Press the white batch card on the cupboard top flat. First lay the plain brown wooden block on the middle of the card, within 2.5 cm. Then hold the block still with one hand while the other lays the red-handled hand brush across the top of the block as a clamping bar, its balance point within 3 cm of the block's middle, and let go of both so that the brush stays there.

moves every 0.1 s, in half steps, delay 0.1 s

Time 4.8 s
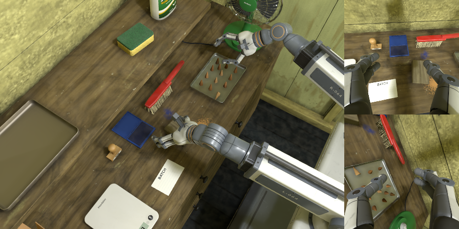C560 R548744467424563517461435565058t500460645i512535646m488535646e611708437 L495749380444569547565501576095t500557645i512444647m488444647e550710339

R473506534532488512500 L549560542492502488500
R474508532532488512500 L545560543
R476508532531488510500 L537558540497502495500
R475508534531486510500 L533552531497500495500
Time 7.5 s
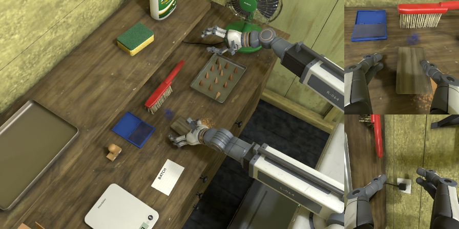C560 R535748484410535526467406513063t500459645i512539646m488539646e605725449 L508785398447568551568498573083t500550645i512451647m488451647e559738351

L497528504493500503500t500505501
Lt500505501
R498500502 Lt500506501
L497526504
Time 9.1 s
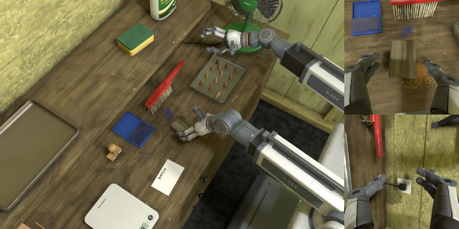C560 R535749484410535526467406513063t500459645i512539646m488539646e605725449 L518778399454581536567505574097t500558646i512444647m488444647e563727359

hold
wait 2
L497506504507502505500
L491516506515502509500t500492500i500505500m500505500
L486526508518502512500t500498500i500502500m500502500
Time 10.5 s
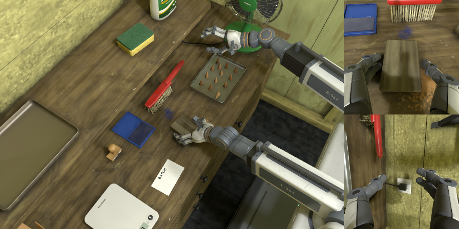C560 R535749484410535526467406513063t500459645i512539646m488539646e605725449 L514790402447568550569500572088t500553646i512448647m488448647e564741355

hold
Lt500494500i500503500m500503500
Li500504500m500504500
hold
Li500504500m500504500
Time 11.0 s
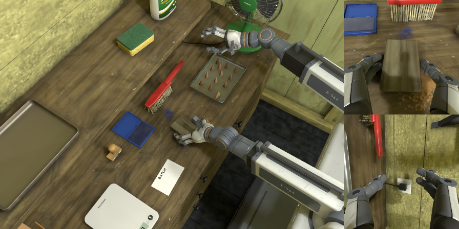C560 R535749484410535526467406513063t500459645i512539646m488539646e605725449 L514790402447568550569500572081t500549646i512451647m488451647e564741355

Li500504500m500504500
Lt500499500i500504500m500504500
Lt500498500i500504500m500504500
Lt500497500i500504500m500504500
Lt500497500i500505500m500505500
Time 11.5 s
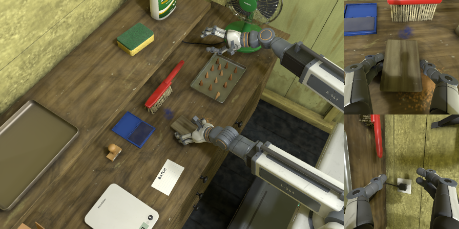C560 R535749484410535526467406513063t500459645i512539646m488539646e605725449 L514790402447568550569500572075t500548646i512455647m488456647e564741355

Lt500497500
Lt500495500
Lt500483498i500512499m500512499
Lt500471495i500521497m500521497
Lt500468493i500524495m500524495
Lt500467493i500527495m500527495
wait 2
R490506486t500508500i500492500m500492500 L496480499
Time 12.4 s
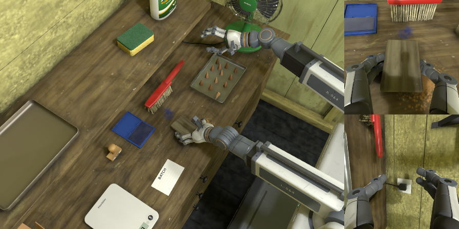C560 R535749484410535526467406513063t500459645i512539646m488539646e605725449 L514790402447568550569500572069t500544646i512458647m488458647e564741355

R479516472t500504500i500497500m500497500 L491462496
R466526455t500513498i500490499m500490499 L477450481502498500500
R456534443t500505500i500495500m500495500 L467450469502494500500
R449542435502500500500t500504501 L473464472500484500500
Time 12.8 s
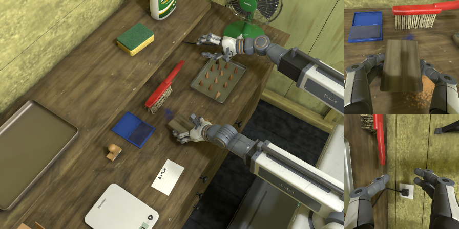C560 R529754477410535526467406513047t500468644i512532646m488532646e602728444 L510782400447568550568499573069t500544646i512458647m488458647e562736353

R448548433t500505500i500496500m500496500 L482480478500472500500
R453554440t500516496i500488498m500488498 L486490477500466500500
R461554450t500504499i500498500m500498500 L484494468500466502500
R472548464t500495501i500502501m500502501 L481496460500466502500
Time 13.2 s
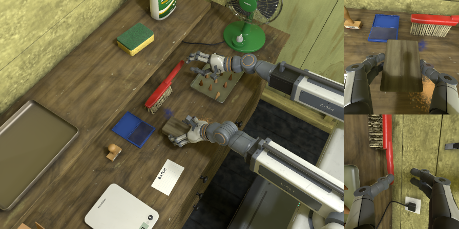C560 R519764466410535526467406512034t500475644i512527646m488527646e593737433 L506779395439568540554499584069t500544646i512458647m488458647e562732354

R484538477 L482496454500464500500
R492526486 L483496450500464500500
R497516493 L486496448500464500500
R500508498 L488498445500464500500
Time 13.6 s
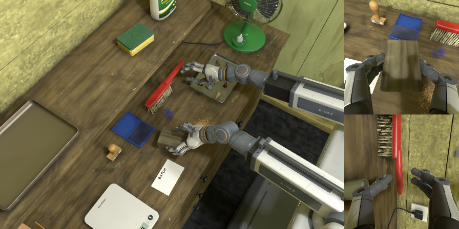C560 R514773460410535526468406512040t500471645i512528646m488528646e589744429 L501778385430568522531500595069t500544646i512458647m488458647e562732354

L490498445500466500500
L496498446500466500500
L500500449500466500500
L505502454500466500500
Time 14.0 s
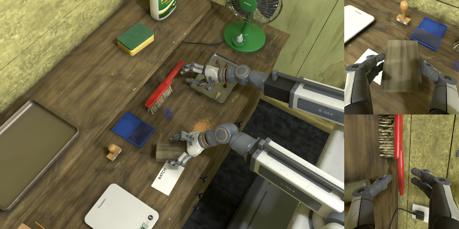C560 R514774460410535526467406512041t500470645i512528647m488528647e588746429 L499778371427568501501500600069t500544646i512458647m488458647e562732354

L506502456500466500500
L499506451500472500500
L490514447498480500500
L489522451498486500500
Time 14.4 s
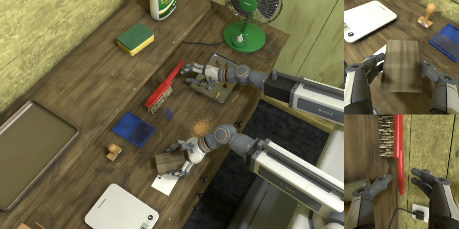C560 R514774460410535526467406512041t500470645i512528647m488528647e588746429 L499780362428568486481499598069t500544646i512458647m488458647e561733354

L493524462500492500500
L499518475500496500500
L501512484500496500500
L501504494
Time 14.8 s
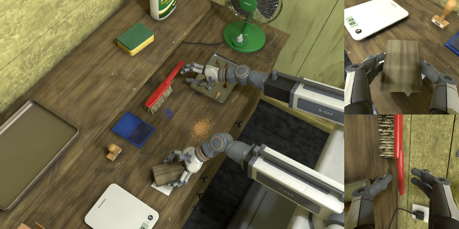C560 R514774460410535526467406512041t500470645i512528647m488528647e588745429 L497785353429568480473500596069t500544646i512458647m488458647e559737350

hold
hold
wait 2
R489504504500498500500 L500504500
R476514510 L500508500
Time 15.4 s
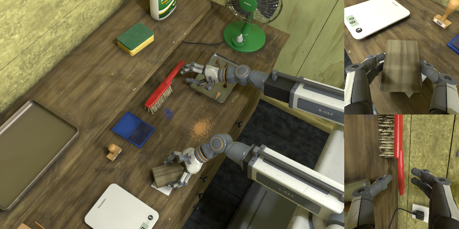C560 R514774460410535526467406512041t500470645i512528647m488528647e588745429 L497786353430568480473500596069t500544646i512458647m488458647e559738350

R465520514 L500510500500502500500
R461520513 L500508500
R464516509 L502506498
R472510507 L502502498
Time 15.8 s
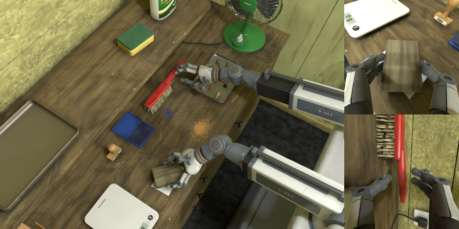C560 R508778462410535525467406512041t500470645i512528647m488528647e582749433 L497788353429568481474500596069t500544646i512458647m488458647e559740350

R481504504 L502502498
R487502502 L502502498
R494500501
hold
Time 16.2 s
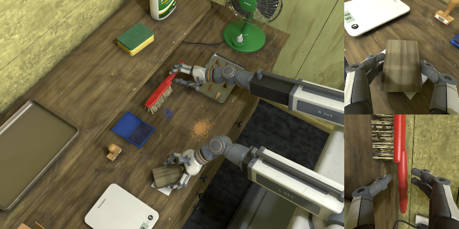C560 R502780464410535525467406512041t500470645i512528647m488528647e577751434 L497789353429568481474500596069t500544646i512458647m488458647e559741350

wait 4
R502498500
hold
R502496500
hold
hold
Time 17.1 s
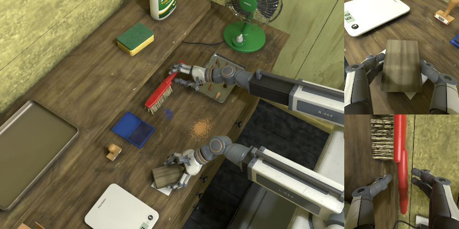C560 R502780464410535525467406512041t500470645i512528647m488528647e576751435 L497789353429568480474500596069t500544646i512458647m488458647e559741350

Rt500503500i500496500m500496500 Lt500475496i500520497m500520497
Rt500504500i500495500m500495500 L502498498t500491500i500507500m500507500
Rt500504500i500495500m500495500 Lt500501500i500499500m500499500
Rt500504500i500495500m500495500 L502498500t500502500i500498500m500498500
Rt500504500i500495500m500495500 L507494503503500494500t500503500i500497500m500497500
